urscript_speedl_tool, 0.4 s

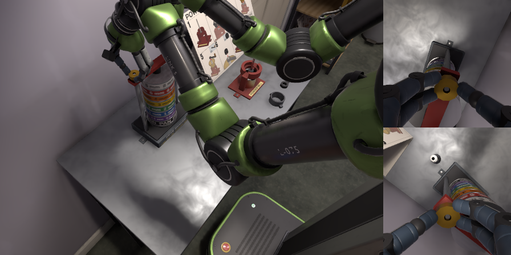R -42 475 625, 0 100 -1, 15 -1 -99, 18, tips 0 -19 143, 12 15 145, -12 17 145. L -143 475 498, 1 100 -1, -91 1 42, 18, tips 0 20 143, 12 -15 145, -12 -17 145. Base. Camera 785, 2 82 57, 100 -2 0

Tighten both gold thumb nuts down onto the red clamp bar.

speedl(in_tool([0.000, 0.001, 0.000, 0.02, 0.00, 0.11]), a=5) # right
rq_move(249) # right
set_thumb([0.000, -0.005, 0.005]) # right
set_index([0.000, 0.005, 0.005]) # right
set_middle([0.000, 0.007, 0.006]) # right
speedl(in_tool([0.001, 0.001, -0.001, 0.00, 0.00, 0.12]), a=5) # left
rq_move(249) # left
set_thumb([0.000, 0.001, -0.001]) # left
set_index([0.000, 0.000, -0.001]) # left
set_middle([0.000, 0.000, 0.001]) # left
set_base([0.000, 0.000, 0.000])
